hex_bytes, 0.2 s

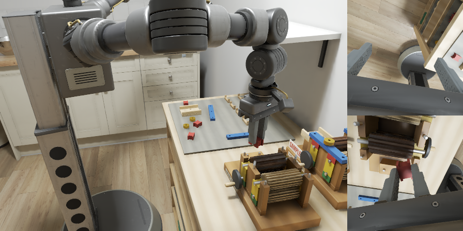R 208 387 601, -1 100 1, -84 0 -55, 23. L 19 355 1443, 0 100 0, 32 0 -95, 110. Base. Camera 575, -2 46 89, 100 5 0

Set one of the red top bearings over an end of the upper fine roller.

A537097F17FD7F7A0FFFF800800800800800800000800800800
